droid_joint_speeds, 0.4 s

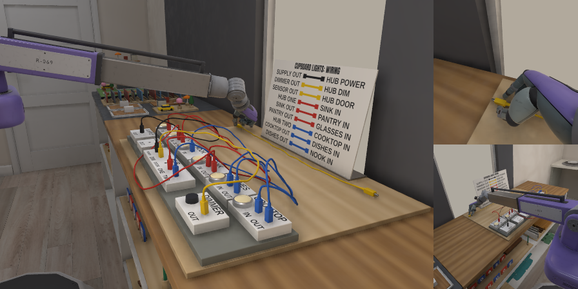R joints 19 79 325 44 -57 -15, 907 -141 872, -1 61 -79, 99 -12 -11, 6, tips 15 30 122, 15 65 123, 6 36 87, -9 31 78, -19 32 70. Torso joints 686. Base. Camera 98 -1245 1212, 51 81 -30, 84 -54 -1

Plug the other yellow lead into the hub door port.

[0.00, -0.01, 0.003, 0.01, 0.01, -0.01, 1.00, 0.000, 0.016, 0.001, 0.003, -0.012, -0.001, 0.000, 0.000, 0.000, 0.000, 0.000, 0.000, 0.000, 0.000, 0.000, 0.000, 0.000, 0.000, 0.000]
